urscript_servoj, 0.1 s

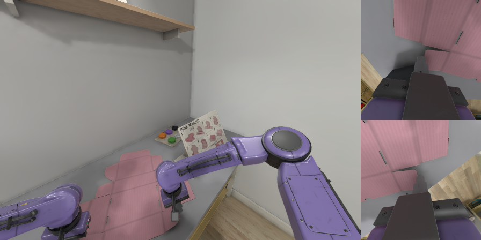R joints 123 27 57 113 -45 -89 99, 423 -107 850, 0 -17 -98, 2 -98 17, 0. L joints 139 50 37 125 -51 -87 85, 413 254 851, 0 18 -98, 3 -98 -18, 0. Torso joints 639. Base. Camera 138 -27 1388, 87 -26 -43, -29 -96 0
servoj([2.1402, 0.4776, 0.9965, 1.9809, -0.7846, -1.5541, 1.7214]) # right
rq_move(255) # right
servoj([2.4211, 0.8734, 0.6431, 2.1734, -0.8922, -1.5263, 1.4893]) # left
rq_move(255) # left
set_torso([0.639])
set_base([0.000, 0.000, 0.0000])

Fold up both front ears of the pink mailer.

servoj([2.0433, 0.6496, 0.9983, 2.0456, -0.9454, -1.3971, 1.6139]) # right
servoj([2.3493, 1.0610, 0.6289, 2.1789, -1.0065, -1.4242, 1.3548]) # left
set_base([0.000, 0.000, -0.0001])
